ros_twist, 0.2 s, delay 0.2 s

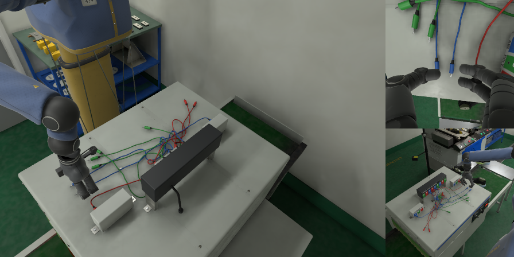R 753 -540 46, -10 0 -99, 99 -3 -10, 37, tips 0 -31 159, 15 28 160, -15 29 160. Base. Camera 1302 -660 887, -41 54 -74, 73 68 9

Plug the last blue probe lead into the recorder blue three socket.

twist: {linear: {x: 0.014, y: 0.011, z: -0.069}, angular: {x: 0.00, y: 0.00, z: -0.02}}
gripper: {position: 0.024}
thumb: {thumb_x: 0.000, thumb_y: 0.000, thumb_z: 0.000}
index: {index_x: 0.000, index_y: 0.000, index_z: 0.000}
middle: {middle_x: 0.000, middle_y: 0.000, middle_z: 0.000}
cmd_vel: {linear: {x: 0.000, y: 0.000}, angular: {z: 0.00}}
